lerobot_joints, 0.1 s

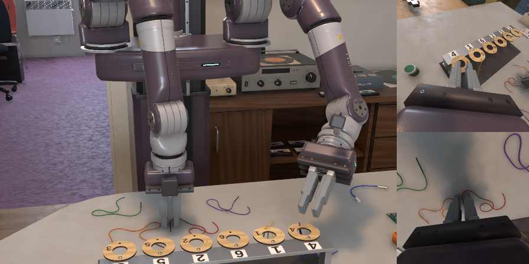R joints -16 63 13 86 0 19 21, 462 -76 793, -2 0 -100, 10 99 -1, 13. L joints 12 46 61 41 -80 -44 -141, 622 156 888, 62 -56 -55, -67 -74 0, 14. Torso joints 766. Base. Camera 1310 -164 1303, -92 16 -35, 17 98 0
{"right_j1.pos": -15.6, "right_j2.pos": 63.5, "right_j3.pos": 12.6, "right_j4.pos": 86.2, "right_j5.pos": 0.4, "right_j6.pos": 18.8, "right_j7.pos": 21.0, "right_grip.pos": 14, "left_j1.pos": 12.3, "left_j2.pos": 45.8, "left_j3.pos": 60.9, "left_j4.pos": 40.7, "left_j5.pos": -80.0, "left_j6.pos": -43.7, "left_j7.pos": -141.2, "left_grip.pos": 15, "t1.pos": 765.7, "forward.pos": 0.0, "left.pos": 0.0, "turn_left.pos": 0.0}

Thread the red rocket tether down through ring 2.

{"right_j1.pos": -15.6, "right_j2.pos": 63.7, "right_j3.pos": 12.6, "right_j4.pos": 85.9, "right_j5.pos": 0.4, "right_j6.pos": 19.0, "right_j7.pos": 20.9, "right_grip.pos": 0, "left_j1.pos": 12.2, "left_j2.pos": 45.9, "left_j3.pos": 60.9, "left_j4.pos": 40.6, "left_j5.pos": -80.0, "left_j6.pos": -43.6, "left_j7.pos": -141.2, "left_grip.pos": 15, "t1.pos": 765.7, "forward.pos": 0.0, "left.pos": 0.0, "turn_left.pos": 0.0}
